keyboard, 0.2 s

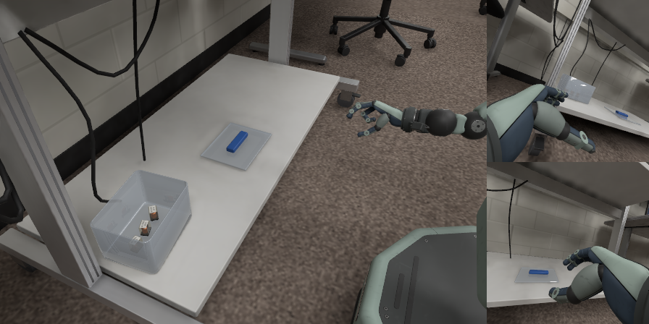R 306 552 814, -80 60 -2, -38 -49 78, 46, tips 13 10 104, 20 69 105, 5 69 105, -8 34 56. L 40 682 297, 11 14 98, 96 25 -15, 81, tips 13 10 103, 18 -89 104, 3 -89 105, -11 -90 102. Camera 891, 0 64 76, 100 0 0

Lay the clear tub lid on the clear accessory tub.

R> f17 L> f18
